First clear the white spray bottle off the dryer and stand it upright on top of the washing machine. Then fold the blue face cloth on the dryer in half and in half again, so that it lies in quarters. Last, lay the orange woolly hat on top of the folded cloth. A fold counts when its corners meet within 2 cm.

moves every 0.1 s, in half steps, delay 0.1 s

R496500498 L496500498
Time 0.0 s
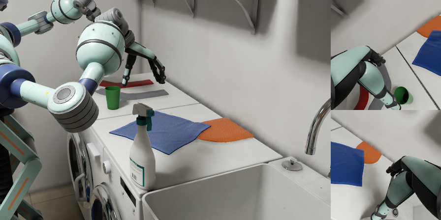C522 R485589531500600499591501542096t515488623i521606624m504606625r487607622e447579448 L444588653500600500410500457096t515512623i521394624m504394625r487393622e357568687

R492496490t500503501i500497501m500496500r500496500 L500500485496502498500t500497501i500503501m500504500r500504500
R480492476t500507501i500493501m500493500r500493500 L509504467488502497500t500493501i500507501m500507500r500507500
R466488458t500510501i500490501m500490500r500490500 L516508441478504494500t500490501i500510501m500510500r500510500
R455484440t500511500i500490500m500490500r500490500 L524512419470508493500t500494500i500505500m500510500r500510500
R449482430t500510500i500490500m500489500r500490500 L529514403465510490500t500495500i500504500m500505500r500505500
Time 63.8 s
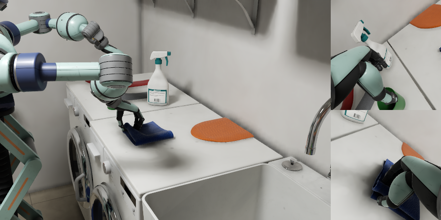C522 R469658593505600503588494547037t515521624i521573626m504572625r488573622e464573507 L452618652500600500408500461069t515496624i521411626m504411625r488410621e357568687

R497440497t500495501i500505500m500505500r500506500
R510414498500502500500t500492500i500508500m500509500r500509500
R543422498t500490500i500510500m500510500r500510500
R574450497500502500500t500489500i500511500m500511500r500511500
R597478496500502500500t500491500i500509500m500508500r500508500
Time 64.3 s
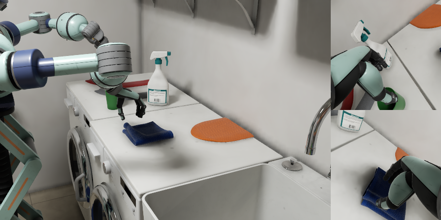C522 R475642592506600503589494546057t515511625i521582626m504583625r488583622e464563502 L451618652500600500408500461069t515496624i521411626m504411625r488410621e357568687

R604492495
R605498496500502500500e501510512
R603498497501502498500
R600498498501502498500
R601498496501502498500
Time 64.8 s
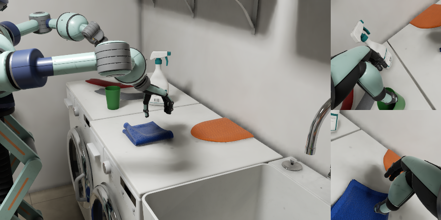C522 R502641592505600503589494544070t515504625i521589626m504589625r488589622e464564501 L452618652500600500408500461069t515496624i521411626m504411625r488410621e357568687

R603498497501502498500
R600500498
R597506499501502498500
R592512501
R575524504500502500500
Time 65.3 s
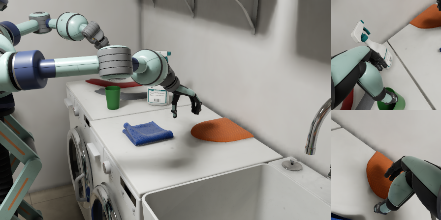C522 R530642592506600503590494543070t515504625i521589626m504589625r488589622e464570510 L452618652500600500408500461069t515496624i521411626m504411625r488410621e357568687

R554532507
R531534510501502498500
R515526507499502497500
R501512503
R493502497
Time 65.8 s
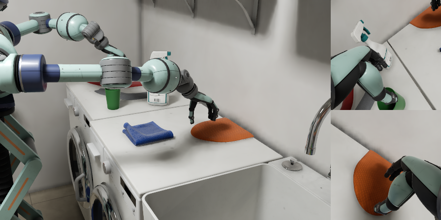C522 R543649594505600502591494542070t515504625i521589626m504589625r488589622e462580522 L452618653500600500408500461069t515496624i521411626m504411625r488410621e357568687

hold
hold
R485522493
R483546494
R483554494
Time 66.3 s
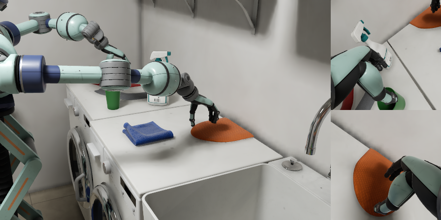C522 R543655594506600502591494542070t515504625i521589626m504589625r488589622e462583523 L451618652500600500408500461069t515496624i521411626m504411625r488410621e357568687

R485542493
R484530492
R484518492
R484510492
Rt500501500m500498500r500499500
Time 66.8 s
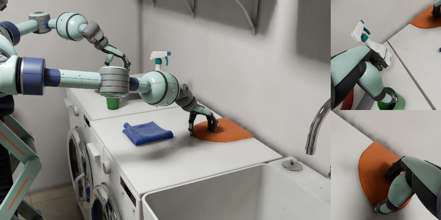C522 R542661594506600503591493542070t515505624i521590626m504590625r488589622e461588525 L451618652501600500408501461069t515496624i521411626m504411625r488410621e357568687

Rt500504500i500496500m500494500r500495500
Rt500508500i500492500m500491500r500492500
Rt500512500i500490500m500488500r500490500
Rt500512500i500489500m500488500r500490500
Rt501511500i500489500m500488500r500489500
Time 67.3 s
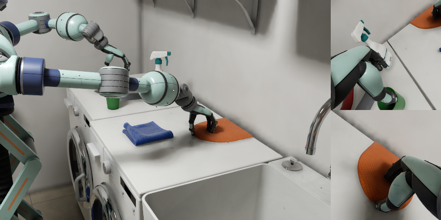C522 R543661594506600503591493542052t514514624i521581626m504580625r488578622e461588525 L451618652500600500408500461069t515496624i521411626m504411625r488410621e357568687

Rt501510500i500488500m500490500r500495500
R484508492499500502500i500495500m500495500r500495500
Rt500502500i500494500m500495500
Rt500502500
Rt500504500i500494499m500498500r500497500
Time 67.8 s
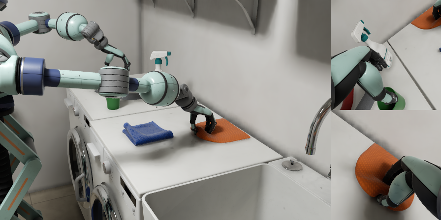C522 R543661594507600503590493542035t515522624i521573626m504572625r488570622e461588525 L451618652500600500408500461069t515496624i521411626m504411625r488410621e357568687

Rt501516496i500488497m500495498r500496500
Rt502525492i500482495m501491497r500496500
Rt502525491i500482495m501491498r500496500
R482504492m500492499r500497500
R482492492t501512496i499487497r500497500
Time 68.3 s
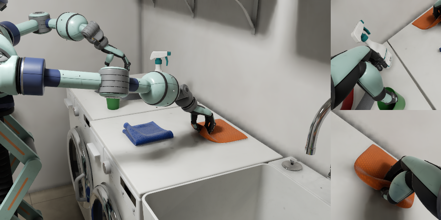C522 R543662594507600503590493542007t517542619i521563623m504565623r488564622e461588525 L451618652500600500408500461069t515496624i521411626m504411625r488410621e357568687

R479474493m500493499r500497500
R479450493t501513495i499486496m500493498r500497500
R477430494t501515494i500485495m500492498r500496500
R473422492i500485495
R466426493t502516494i500484495m501492498r500497500
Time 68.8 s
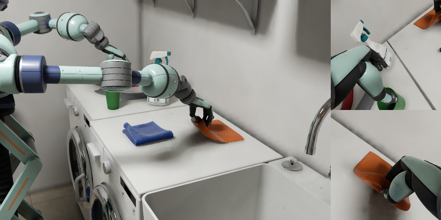C522 R540650593506600503591494542005t517542620i521561625m504562624r488559622e463578518 L452618652500600500408500461069t515496624i521411626m504411625r488410621e357568687

R466436493t502517493
R470448493500500500500i499483494m501492497r500497500
R477462494t501518492i499482494m500492497
R480472495m500492497
R486484496t501519492i499482493m500492497r500498499
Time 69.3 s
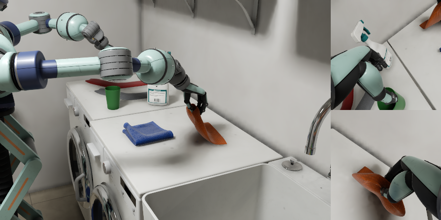C522 R534638593506600503591493542004t517541621i521560626m504560625r488556622e464569511 L452618652500600500408500461069t515496624i521411626m504411625r488410621e357568687

Rt501520491i499482493m500491497r500498499
hold
Rr500498500
Rt501521491i499481493
hold
Rm501491496
Rt501522490i497480492r500498500
Rm501491496
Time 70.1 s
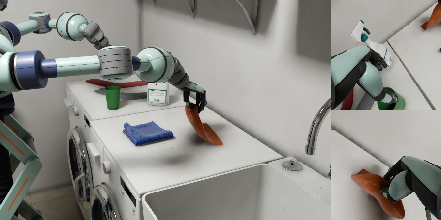C522 R534637592506600503591494542003t518541622i522560626m504558625r488554622e464568511 L452618652500600500408500461069t515496624i521411626m504411625r488410621e357568687

hold
Rr500498499
hold
R487492500
R475484506
R460470515
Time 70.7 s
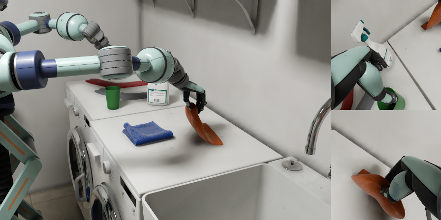C522 R533637593506600503591494542003t516541622i519561626m504558625r487553622e464567510 L452618652500600500408500461069t515496624i521411626m504411625r488410621e357568687

R445456523e495478526
R435448527498498504500
R429448529496498509500
R429454525494498513500
R423464519491498514500
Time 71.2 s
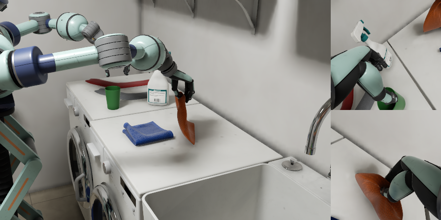C522 R518626599502600501590498543003t516541622i519560626m504558625r487553622e462557512 L451618652500600500408500461069t515496624i521411626m504411625r488410621e357568687

R418482506491498514500
R418504491494496513500
R424524478494496513500
R429538472493498515500
R435548468493498515500
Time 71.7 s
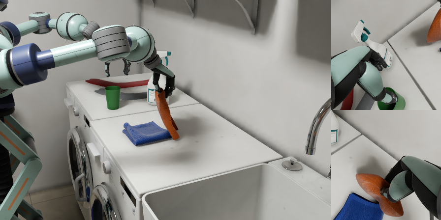C522 R498626598490599495589511545003t516541622i519560626m504557625r487553622e462555508 L451618652500600500408500461069t515496624i521411626m504411625r488410621e357568687

R439556470493498515500
R445560470492498512500
R449564472492496512500i501480492e507534510
R454562475494496513500t502523489e506532511
R459556479494498513500e506536511
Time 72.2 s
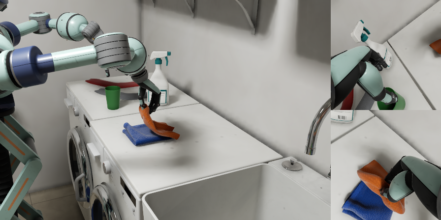C522 R484642591479597488586524546003t517540622i520560626m504557625r487553622e463560505 L452618652500600500408500461069t515496624i521411626m504411625r488410621e357568687

R468544483496500509500
R475532486497500507500
R484520491t501521491i500483493m500494497r500501500
R491508496t499505498i501496498m500504500r500509501
Rt498483502i501513500m500512501r500520501
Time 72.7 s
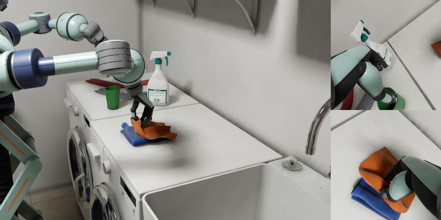C522 R477651588473595486584531546004t517540623i521560626m504557625r487553622e464564505 L452618652500600500408500461069t515496624i521411626m504411625r488410621e357568687

R496498498t497474502i500519500m501517501r500523500
Rt498473501i500519499m501515500
Rt499486500i500509500m500511500r500509499
Rt500497500i500502500
hold
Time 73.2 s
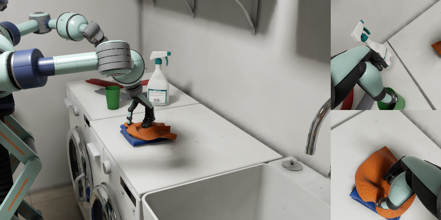C522 R477651588473595486583531546052t515513624i521580626m504578625r487579622e464564505 L452618652500600500408500461069t515496624i521411626m504411625r488410621e357568687

hold
hold
hold
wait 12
R493478497t500498500i500502500m500502500r500503500
R490454493t500494500i500505500m500506500r500506500
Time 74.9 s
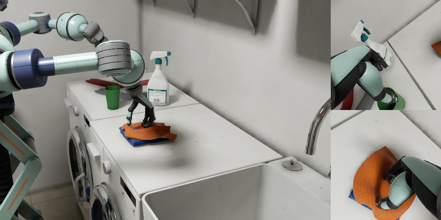C522 R477651587473595485583531546051t515514625i521580626m504579626r487580622e464563505 L452618652500600500408500461069t515496624i521411626m504411625r488410621e357568687

R488428483502500496500t500491500i500509500m500509500r500509500
R487414470503500495500t500490500i500510500m500510500r500510500
R497414448505502489500t500489500i500511500m500511500r500511500
R510428430507504485500t500489500i500511500m500511500r500511500
R519444416508504484500t500489500i500509500m500511500r500510500e483480417
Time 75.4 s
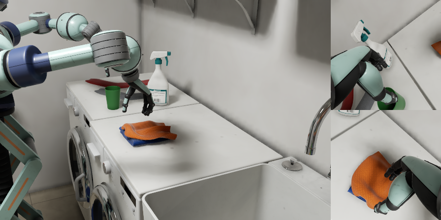C522 R476632580479597489586524546079t515500625i521594626m504594626r487595622e461553490 L451618653500600500408500461069t515496624i521411626m504411625r488410621e357568687

R524452410508504482500t500490498i500509498m500510499r500508500
R525456408508504482500i500506498m500507499r500507500
R524460410508506484500m500504500
R522466420507504485500
R518470433503502488500
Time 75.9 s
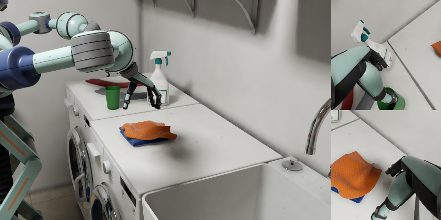C522 R484620557494600497590507543096t515488623i521602626m504606625r487607622e452552463 L452618652500600500408500461069t515496624i521411626m504411625r488410621e357568687

R514476451502502490500
R509484467503502495500
R502492481502502496500e500498500
R499496493
hold
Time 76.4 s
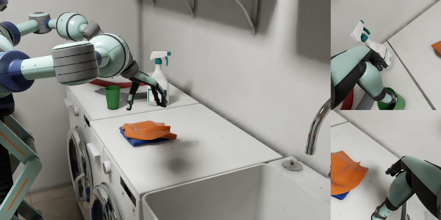C522 R487616548500600500591500542096t515488623i521602626m504607626r487607622e448553455 L452618652500600500408500461069t515496624i521411626m504411625r488410621e357568687

hold
hold
hold
hold
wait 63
L503502493504506495500
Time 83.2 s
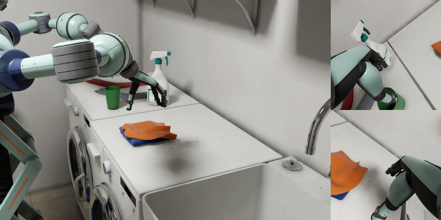C522 R487616548500600500591500542096t515488623i521602625m504607626r487607622e448553455 L452618652500600500408500461069t515496624i521411626m504411625r488410621e357568687

L509508486509512491500
L514514480514516484500
L520516476515520481500
L522518475517522477500
L521520474517524477500
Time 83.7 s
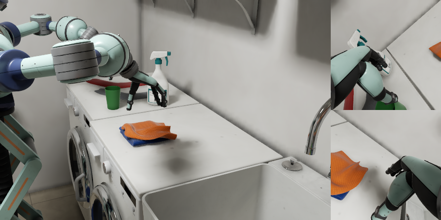C522 R487616548500600500591500542096t515488623i521603625m504607626r487607622e448553455 L456621649513599510405515474069t515496624i521411626m504411625r488410621e358572687

L521520474518524475500
L521520474518522475500
L521520472517522477500e521528492
L523520473519522478500
L522520475520524476500
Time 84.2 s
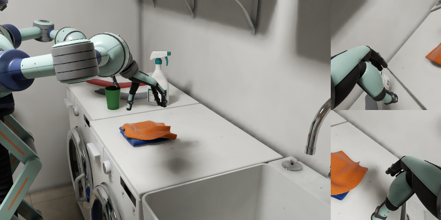C522 R487616548500600500591500542096t515488623i521603625m504607626r487607622e448554455 L464626643536591521407537498069t515496624i521411626m504411625r488410621e360579686

L522522477518524475500
L521522479517522477500
L519524478517522477500
L519528478518524475500
L516532479518524475500
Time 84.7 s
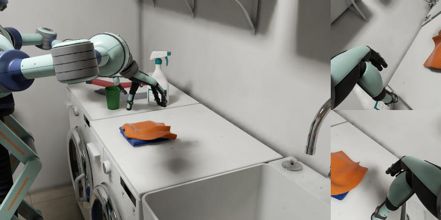C522 R487616548500600500591500542096t515488623i521603625m504607626r487607622e448554455 L471632638559577525419554525069t515496624i521411626m504411625r488410621e361590685

L514534484517522477500e509548486
L510534487517522477500
L507538490518522475500
L504540491518522475500
L503536495515518481500
